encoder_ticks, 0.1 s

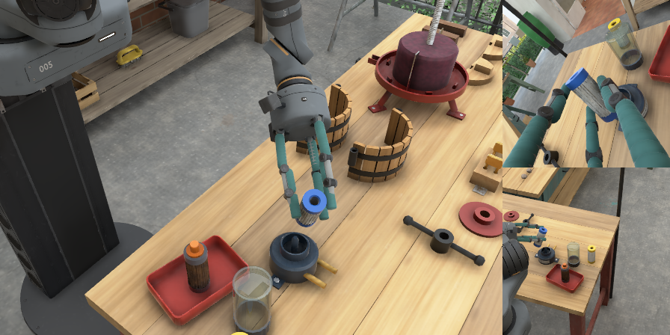R joints -1 -52 71 99 -100 78 -33, 627 102 894, 65 -63 -43, -70 -71 -1, 51. Torso joints 803. Base. Camera 863 -373 1465, -45 58 -68, 79 61 0
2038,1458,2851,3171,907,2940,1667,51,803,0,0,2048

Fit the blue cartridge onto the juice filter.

2023,1436,2968,3147,793,3126,1701,46,807,0,0,2048
